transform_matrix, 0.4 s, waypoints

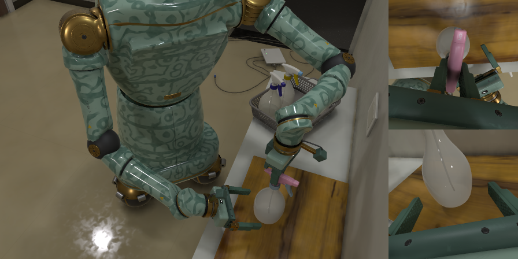R 566 97 72, 24 92 -30, 97 -25 0, 110. L 575 156 201, 1 -1 -100, 48 -88 2, 20. Camera 1040 -291 959, -66 28 -69, 38 92 1
right matrix: 0.075 0.968 0.240 0.566 0.290 -0.251 0.924 0.097 0.954 0.000 -0.299 0.072; gripper: 0.110
left matrix: 0.880 0.476 0.005 0.575 0.476 -0.879 -0.015 0.156 -0.002 0.015 -1.000 0.201; gripper: 0.020

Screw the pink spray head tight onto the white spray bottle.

right matrix: 0.153 0.970 0.191 0.556 0.595 -0.245 0.765 0.028 0.789 -0.003 -0.614 0.125
left matrix: 0.880 0.475 0.001 0.528 0.475 -0.880 -0.013 0.223 -0.005 0.012 -1.000 0.254; gripper: 0.010
